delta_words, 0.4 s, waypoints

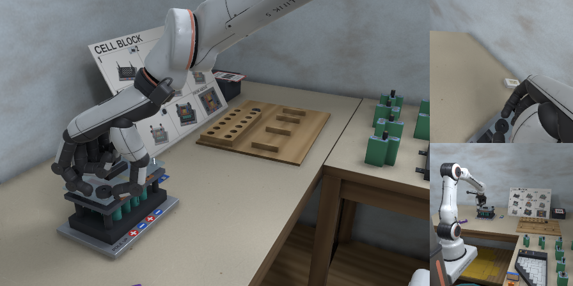R -183 372 558, -5 99 -11, -99 -3 11, 16, tips 24 40 154, 24 93 157, 9 61 105, -14 57 91, -30 55 82. Base. Camera 469, 0 44 90, 100 0 0

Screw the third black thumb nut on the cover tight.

R up 3 ccw 27 close 1t500500500i500500500m500500501r500500503l500501502 B500500500
